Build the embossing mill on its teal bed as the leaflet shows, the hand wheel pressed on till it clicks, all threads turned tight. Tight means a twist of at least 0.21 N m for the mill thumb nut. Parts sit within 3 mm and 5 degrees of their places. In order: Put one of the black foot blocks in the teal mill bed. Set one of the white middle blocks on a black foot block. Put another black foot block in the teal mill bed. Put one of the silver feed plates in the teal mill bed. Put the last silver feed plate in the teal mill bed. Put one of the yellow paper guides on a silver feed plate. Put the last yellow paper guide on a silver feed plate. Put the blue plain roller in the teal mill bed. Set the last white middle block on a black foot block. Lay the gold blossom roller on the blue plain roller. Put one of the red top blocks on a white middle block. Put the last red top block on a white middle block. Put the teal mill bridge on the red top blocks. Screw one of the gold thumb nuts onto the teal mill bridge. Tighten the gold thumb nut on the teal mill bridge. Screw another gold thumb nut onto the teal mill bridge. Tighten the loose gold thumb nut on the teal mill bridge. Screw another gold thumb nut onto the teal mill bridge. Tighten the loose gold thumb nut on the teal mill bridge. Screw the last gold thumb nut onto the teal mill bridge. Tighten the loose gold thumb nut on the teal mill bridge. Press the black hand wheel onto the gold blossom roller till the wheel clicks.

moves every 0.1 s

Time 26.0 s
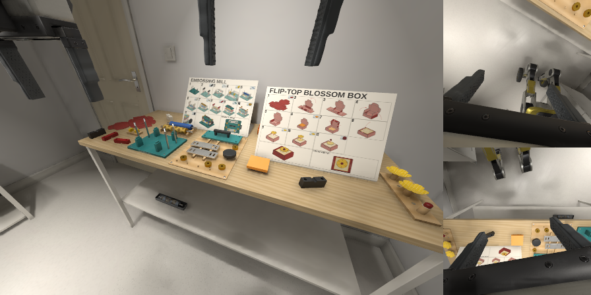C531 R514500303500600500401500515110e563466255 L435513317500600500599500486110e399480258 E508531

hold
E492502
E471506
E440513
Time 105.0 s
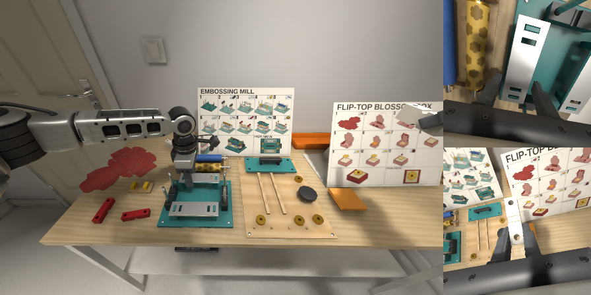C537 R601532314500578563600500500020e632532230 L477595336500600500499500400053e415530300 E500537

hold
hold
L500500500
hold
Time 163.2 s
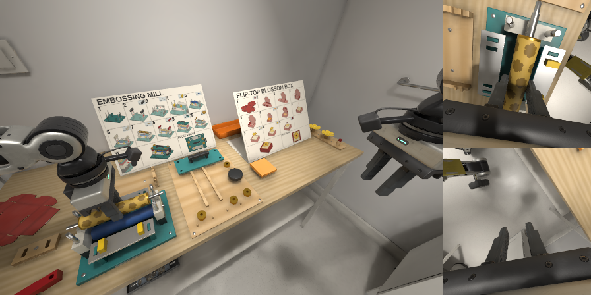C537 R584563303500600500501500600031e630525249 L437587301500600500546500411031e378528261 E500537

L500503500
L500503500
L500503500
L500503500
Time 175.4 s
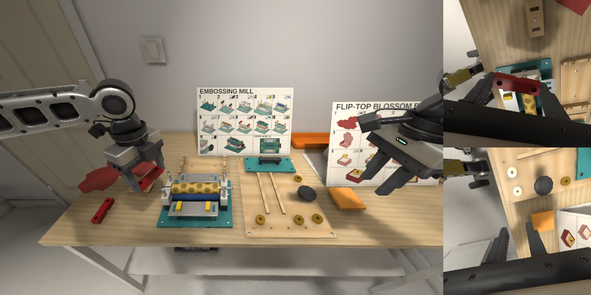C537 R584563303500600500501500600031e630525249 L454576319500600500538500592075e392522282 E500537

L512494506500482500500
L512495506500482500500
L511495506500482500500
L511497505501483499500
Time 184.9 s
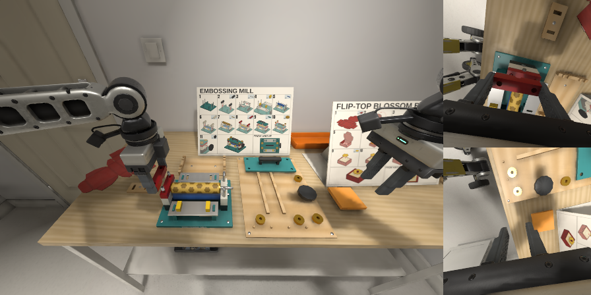C537 R584563303500600500501500600031e630525249 L462575318500600500500500600075e395520286 E500537

L550490505e538489529
L550492505e540490526
L550494505
L549494504
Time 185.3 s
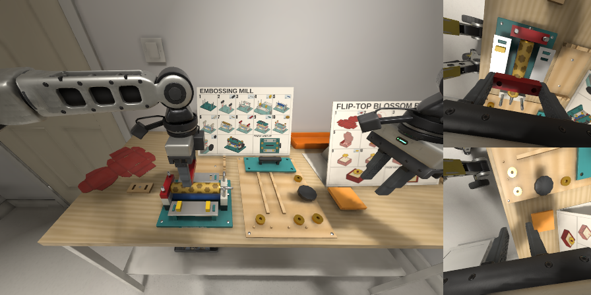C537 R584563303500600500501500600031e630525249 L484571320500600500500500600075e413516297 E500537

L545496504
L540499504500501499500
L535503503
L529506502
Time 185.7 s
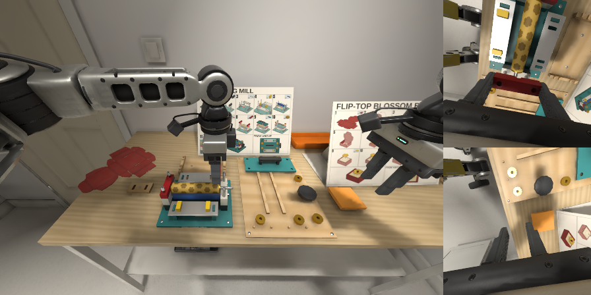C537 R584563303500600500501500600031e630525249 L501572322500600499501501600075e429516303 E500537

L518510502
L508513502
L503511501
L501506500
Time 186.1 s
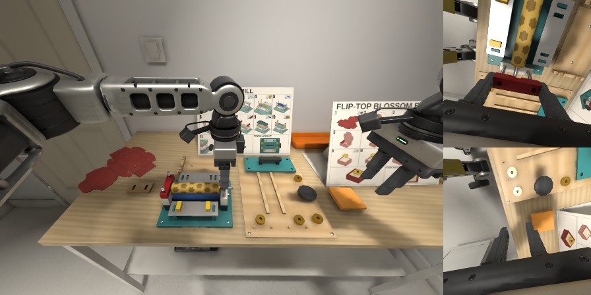C537 R584563303500600500500500600031e630525249 L504576322500600500501500600075e434518305 E500537

L500502500
L499501500
hold
hold
hold
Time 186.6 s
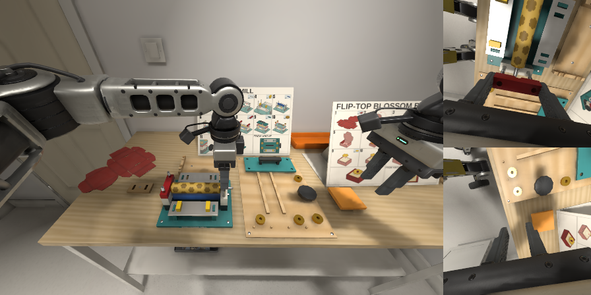C537 R584563303500600500501500600031e630525249 L504577322500600500501500600075e434518305 E500537

L500501499500500501500e502497500
L500504499e502497500
L500505499
L500505499
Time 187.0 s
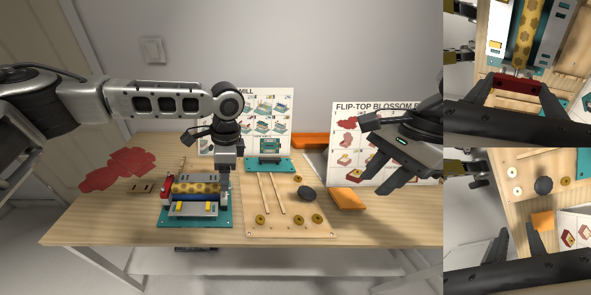C537 R584563303500600500501500600031e630525249 L504579322500600500501500600075e434518305 E500537

L500505499
L500505500
L500504500
L500504500
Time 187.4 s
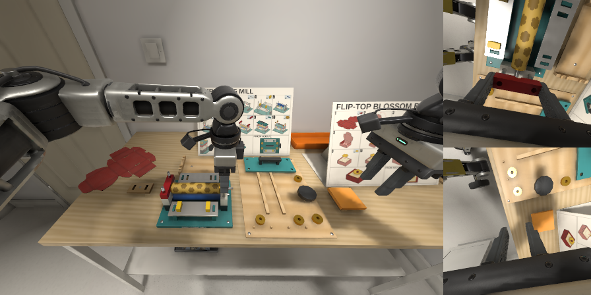C537 R584563303500600500501500600031e630525249 L504580322500600500501500600075e434519305 E500537

L500504500
hold
hold
hold
L500507500
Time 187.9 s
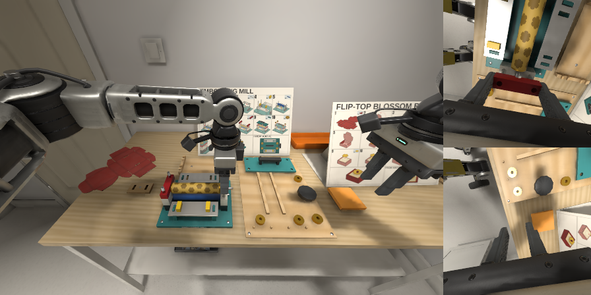C537 R584563303500600500501500600031e630525249 L504581322500600500501500600075e434520305 E500537

L499514500
L499516500
L500514500
L500512500
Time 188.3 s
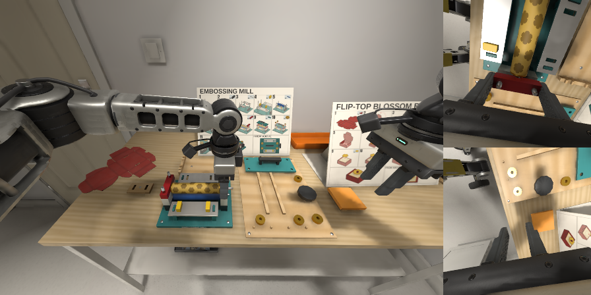C537 R584563303500600500501500600031e630525249 L504587322500600500501500600075e434523305 E500537

L500510500
hold
hold
L500501500500500500512
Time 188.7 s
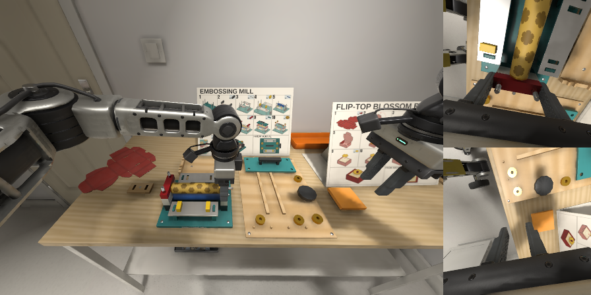C537 R584563303500600500501500600031e630525249 L504590322500600500501500600075e434524306 E500537

hold
hold
hold
hold
hold
